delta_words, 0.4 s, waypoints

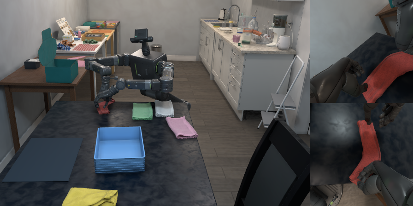R -318 844 2189, 31 81 49, -44 59 -68, 0, tips 15 41 123, 21 55 125, 4 56 124, -12 52 122, -27 53 110. L -354 821 1982, -21 98 0, 98 21 1, 29, tips 15 -25 124, 21 -69 125, 4 -69 125, -12 -69 122, -28 -71 109. Base. Camera 1632, 1 37 93, 100 -2 0

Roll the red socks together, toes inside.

R left 3 near 5 tipnear 1 open 1t500501500i500498500m500500501r500500500l500499500 L right 0 open 1t500500500i500500500m500500500r500500500l500500500 B500500500
